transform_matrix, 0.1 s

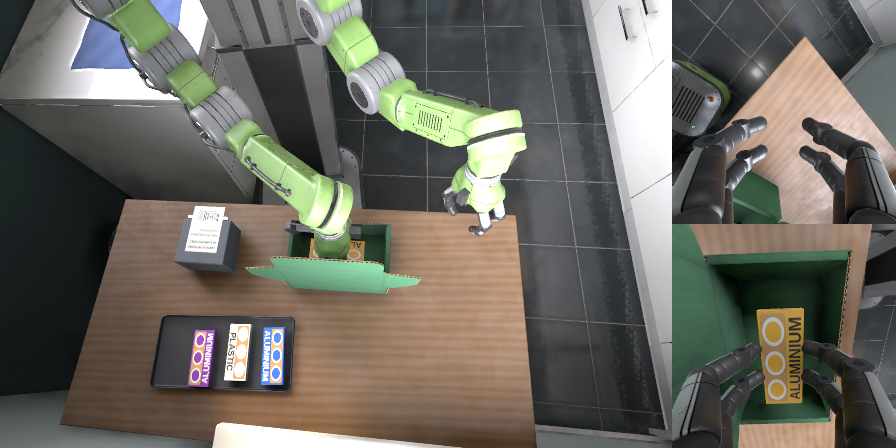R 472 147 936, 0 -1 -100, -99 14 0, 42, tips 19 -31 147, 18 27 146, -18 27 146, -18 -30 147. L 427 432 969, 12 8 -99, 81 57 14, 38, tips 18 27 147, 18 -27 147, -18 -27 147, -18 27 147. Base. Camera 705 198 1717, -35 -6 -94, 5 100 -8
right matrix: -0.135 -0.991 -0.004 0.472 -0.991 0.135 -0.007 0.147 0.008 0.003 -1.000 0.936; gripper: 0.042; thumb: 0.019 -0.031 0.147; index: 0.018 0.027 0.146; middle: -0.018 0.027 0.146; ring: -0.018 -0.030 0.147
left matrix: -0.571 0.813 0.115 0.427 0.821 0.565 0.082 0.432 0.001 0.141 -0.990 0.969; gripper: 0.038; thumb: 0.018 0.027 0.147; index: 0.018 -0.027 0.147; middle: -0.018 -0.027 0.147; ring: -0.018 0.027 0.147
base: 0.000 0.000 0.000

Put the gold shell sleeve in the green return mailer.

right matrix: -0.135 -0.991 0.003 0.473 -0.991 0.135 -0.002 0.148 0.002 -0.003 -1.000 0.902; gripper: 0.027; thumb: 0.019 -0.017 0.143; index: 0.018 0.007 0.140; middle: -0.018 0.006 0.140; ring: -0.018 -0.008 0.141
left matrix: -0.571 0.813 0.116 0.426 0.821 0.565 0.083 0.431 0.002 0.142 -0.990 0.969; thumb: 0.018 0.027 0.146
